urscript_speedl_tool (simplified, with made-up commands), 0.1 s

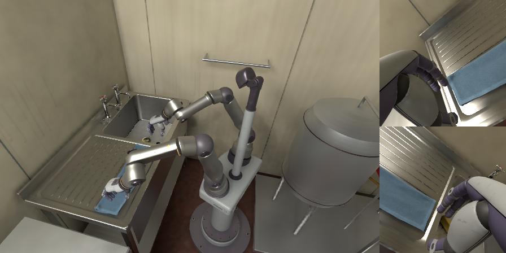R -199 893 997, -2 100 -1, -97 -2 26, 50, tips 16 18 137, 25 84 138, 6 85 138, -15 85 134. L -317 892 559, -1 100 0, 97 1 -25, 50, tips 16 -18 137, 25 -84 138, 5 -84 137, -15 -85 134. Camera 1953, 1 64 77, 100 -1 0

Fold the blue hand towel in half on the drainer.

right: speedl(in_tool([0.000, 0.000, 0.000, 0.00, 0.00, 0.00]), a=5)
right: rq_move(135)
right: set_thumb([0.000, 0.000, 0.000])
right: set_index([0.000, 0.000, 0.000])
right: set_middle([0.000, 0.000, 0.000])
right: set_ring([0.000, 0.000, 0.000])
left: speedl(in_tool([0.000, 0.000, 0.000, 0.00, 0.00, 0.00]), a=5)
left: rq_move(135)
left: set_thumb([0.000, 0.000, 0.000])
left: set_index([0.000, 0.000, 0.000])
left: set_middle([0.000, 0.000, 0.000])
left: set_ring([0.000, 0.000, 0.000])
